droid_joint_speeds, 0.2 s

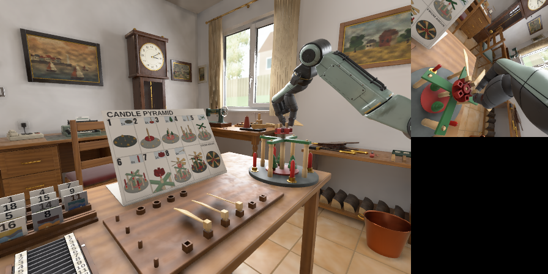R joints -33 4 131 -29 -102 3, 490 150 211, 6 -31 -95, 99 16 1, 0, tips 19 42 148, 22 67 150, 8 54 76, -13 52 68. Torso joints 670. Camera -105 724 273, 92 -35 -16, -35 -94 -1

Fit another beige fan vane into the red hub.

[0.00, -0.03, -0.04, 0.01, 0.06, 0.04, 1.00, 0.000, 0.000, 0.000, 0.000, 0.000, 0.000, 0.000, 0.000, 0.000, 0.000, 0.000, 0.000, 0.000]
